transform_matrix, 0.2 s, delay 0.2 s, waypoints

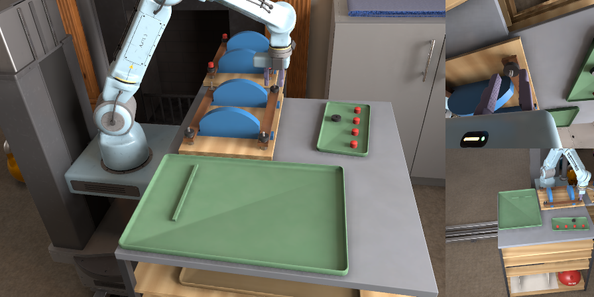R 529 180 76, 0 0 -100, 100 -5 0, 33. Base. Camera 638 -971 654, -21 79 -58, 98 21 -6
matrix: 0.054 0.999 -0.001 0.529 0.999 -0.054 -0.001 0.180 -0.001 0.000 -1.000 0.076; gripper: 0.033
base: 0.000 0.000 0.000

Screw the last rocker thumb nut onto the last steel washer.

matrix: -0.033 0.999 0.000 0.537 0.999 0.033 -0.001 0.177 -0.001 0.000 -1.000 0.087; gripper: 0.036
